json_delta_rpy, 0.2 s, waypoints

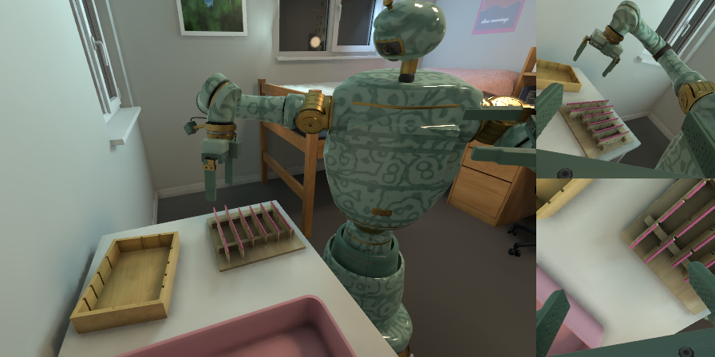R 408 -419 239, 14 -4 -99, -99 -9 -14, 110. L 431 51 409, -19 -98 -7, -95 16 28, 110. Base. Camera 892 -161 520, -86 -25 -44, -27 96 -1

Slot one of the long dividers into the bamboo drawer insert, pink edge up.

{"right": {"position": {"x": -23.0, "y": -17.3, "z": -44.8}, "rotation": {"roll": -12.1, "pitch": 12.7, "yaw": -24.9}}, "left": {"position": {"x": 0.1, "y": 0.1, "z": 0.0}}, "base": {"forward": 0.2, "left": 0.1, "turn_left": 0.0}}
